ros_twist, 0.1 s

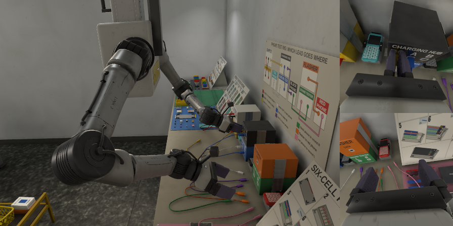R 333 -361 178, 90 0 -44, 0 -100 0, 94. L 472 117 136, 90 -2 -43, -2 -100 0, 9. Base. Camera 218 -995 681, -8 93 -37, 100 6 -6

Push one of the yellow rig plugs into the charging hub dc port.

right_twist: {linear: {x: 0.000, y: 0.000, z: 0.000}, angular: {x: 0.00, y: 0.00, z: 0.00}}
right_gripper: {position: 0.094}
left_twist: {linear: {x: 0.000, y: 0.000, z: 0.000}, angular: {x: 0.00, y: 0.00, z: 0.00}}
left_gripper: {position: 0.019}
cmd_vel: {linear: {x: 0.000, y: 0.000}, angular: {z: 0.00}}
